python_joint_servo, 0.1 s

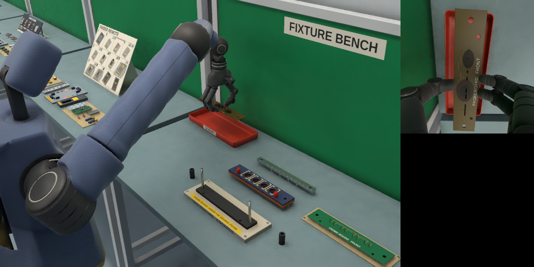R joints 121 -15 -123 62 -67 45 -18, 840 271 102, -1 0 -100, -100 -9 1, 44, tips 0 -35 160, 15 31 160, -15 32 160. Torso joints 466. Base. Camera -38 -1177 927, 41 77 -49, 87 -50 -5
arm.servo_j([2.109, -0.258, -2.155, 1.076, -1.168, 0.794, -0.323])
arm.gripper.move(0.044)
arm.move_thumb(0.000, -0.035, 0.160)
arm.move_index(0.015, 0.031, 0.160)
arm.move_middle(-0.015, 0.032, 0.160)
torso.move(0.466)
base.move(0.000, 0.000, 0.000)

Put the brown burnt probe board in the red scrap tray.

arm.servo_j([2.080, -0.255, -2.150, 1.087, -1.152, 0.756, -0.305])
arm.gripper.move(0.029)
arm.move_thumb(0.000, -0.033, 0.158)
arm.move_index(0.015, 0.029, 0.160)
arm.move_middle(-0.015, 0.029, 0.159)
